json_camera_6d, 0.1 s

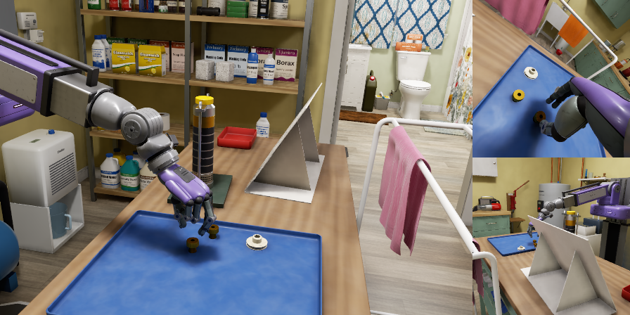R -90 141 876, -5 94 35, 91 18 -37, 34, tips 14 23 122, 23 72 123, 6 72 123, -8 30 71, -18 31 65. Base. Camera 503, 5 -94 -34
{"arm": {"position": [-0.090, 0.141, 0.876], "rotation": [0.408, -0.299, 0.863, 0.912, 0.181, -0.368], "gripper": 0.034, "thumb": [0.014, 0.023, 0.122], "index": [0.023, 0.072, 0.123], "middle": [0.006, 0.072, 0.123], "ring": [-0.008, 0.030, 0.071], "little": [-0.018, 0.031, 0.065]}, "base": [0.000, 0.000, 0.000]}

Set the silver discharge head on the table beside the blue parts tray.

{"arm": {"position": [-0.089, 0.121, 0.869], "rotation": [0.408, -0.296, 0.864, 0.912, 0.183, -0.367], "gripper": 0.034, "thumb": [0.015, 0.023, 0.122], "index": [0.023, 0.072, 0.123], "middle": [0.007, 0.072, 0.123], "ring": [-0.009, 0.030, 0.074], "little": [-0.018, 0.032, 0.067]}, "base": [0.000, 0.000, 0.000]}
